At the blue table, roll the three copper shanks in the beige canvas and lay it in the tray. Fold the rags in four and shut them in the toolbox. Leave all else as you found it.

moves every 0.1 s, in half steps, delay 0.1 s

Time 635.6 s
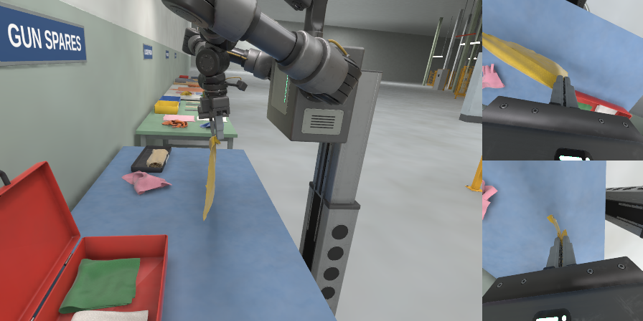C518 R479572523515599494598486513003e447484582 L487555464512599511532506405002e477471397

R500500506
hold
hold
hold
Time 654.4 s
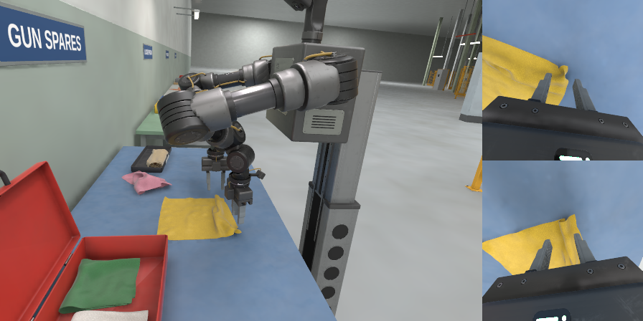C518 R480623525505600493599496514044e446528577 L502623469502600509547507412043e467531417

R484486496501498501500 L477486495496466499500
R483486498 L477486495497464500500
R486488497501498501500 L477488495497464500500
R486490497501498501500 L479490493499464499500
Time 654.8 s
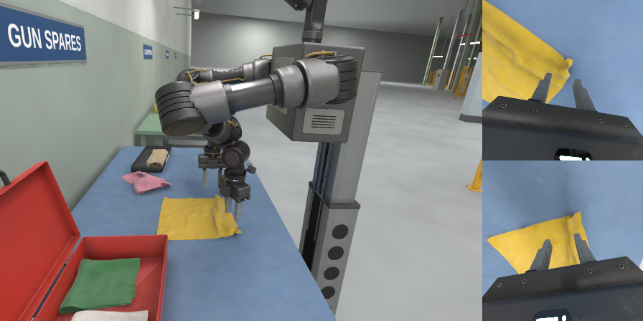C518 R476620524504600494599497515044e446525576 L498620468501600508567505426043e466527416

R484490496503498503500 L479490493499466499500
R483492498 L480490492497466500500
R483492498501498501500 L479490493496464499503
R484492499501498501500 L479492493496464499500
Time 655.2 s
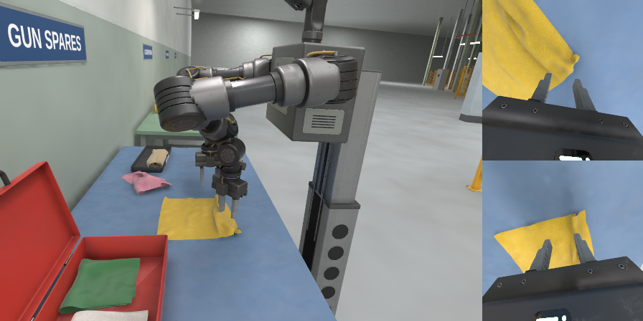C518 R473619524503600496599498517044e445523575 L494619467500600506582503444043e465524415

R486492497501496501500 L477492495499464499500
R486494497504498501500 L476494493499464499500
R484494496504498501500 L477494492499464499500
R484494496 L476496491497464500500
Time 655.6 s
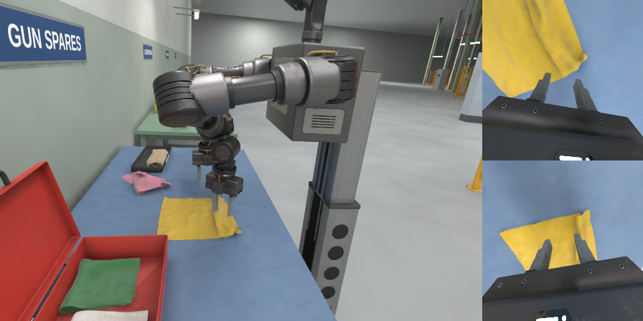C518 R470617523502600498598498518044e445521574 L489617465500600505594502465046e466521413

R486496497501498501500 L477496492497466500500e499484499
R484496499501498501500 L476496493496466499500
R484496499501496501500 L476496493496464499500
R486498497501498501500 L476496491497464500500
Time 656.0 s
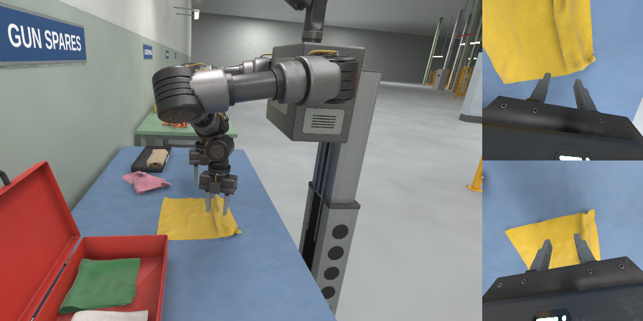C518 R468617523502600499598499519044e445520573 L485617464500600502599501485046e465519412

R487498496501498501503 L474498489499464499500
R484498496501498501500 L474498489499466499500
R486498497501498501500 L474500492499466499500
R487500499501498501500 L480498495497472500500
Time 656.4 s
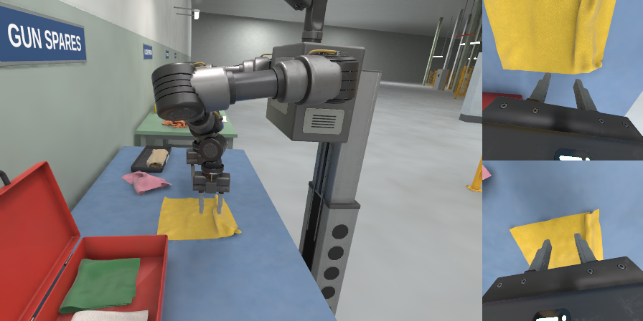C518 R464616522501600500598499521047e444519573 L480616462500600501599500512046e466518410

R493500499 L487500496497480500500
L494500497
L497500497500496500500
hold
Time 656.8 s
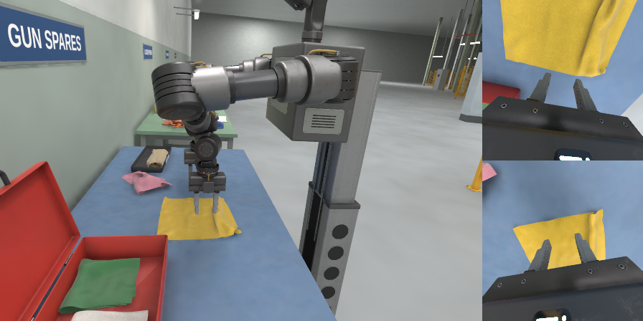C518 R463616522501600500598499522047e444519572 L478616462500600500598500521046e466518410

hold
hold
R501510501 L499512501
R501522501501502501500 L499524501
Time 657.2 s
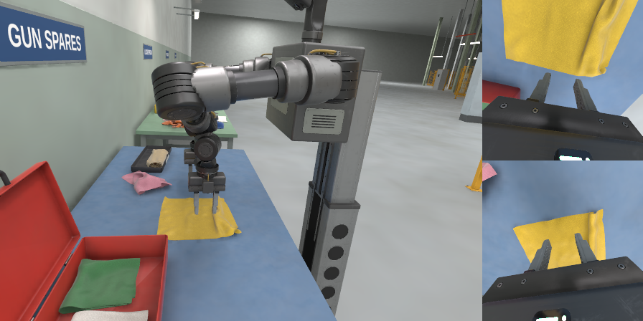C518 R463617522500600500598500522047e444519572 L477617461500600500598500522046e466518410

R503538503 L497538500500502500500
R501546501 L496544499
R503552503500502500500 L496552499500502500500
R503552503e507536498 L496552502500502500500e506536506
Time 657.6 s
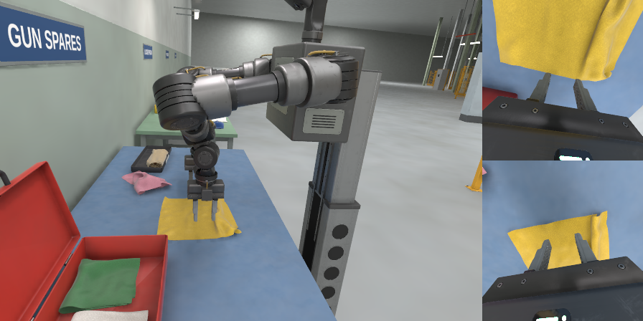C518 R464627523500600501598500520047e446526572 L477627461500600500598500521046e467525410

R504552504499504501500e507536498 L496552502500504500500e507534504
R506550503 L496550502e506532506
R504540501 L497542500
R503528500 L499530499
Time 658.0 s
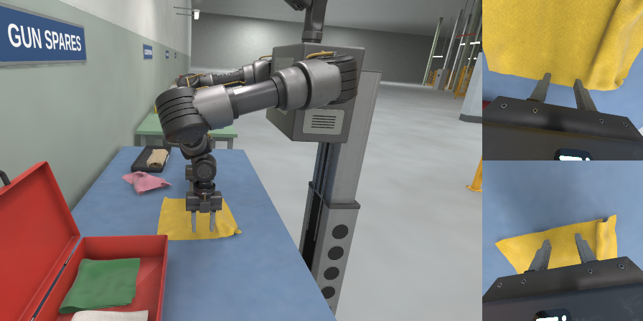C518 R465635523500600500598500519047e447533571 L476636462500600500598500519046e468532411

R500514500 L499514499
hold
hold
hold
R500500500500502500500 L500500500
